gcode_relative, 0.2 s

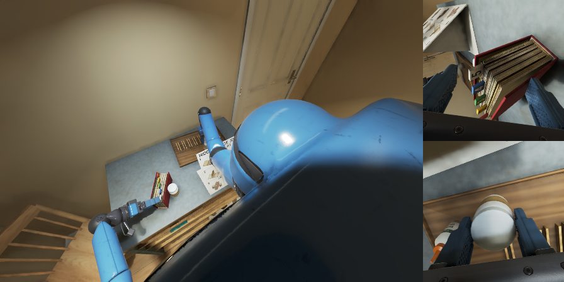R 508 -523 143, -12 6 -99, 46 89 0, 56. L 459 -34 123, -16 -82 -55, 48 42 -77, 94. Base. Head -50 50. Camera 80 -61 901, 41 -49 -77, -77 -64 0

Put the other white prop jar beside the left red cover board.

T1 G91 G1 X11.9 Y41.2 Z14.9 A0.4 B0.0 C6.0 S47.7
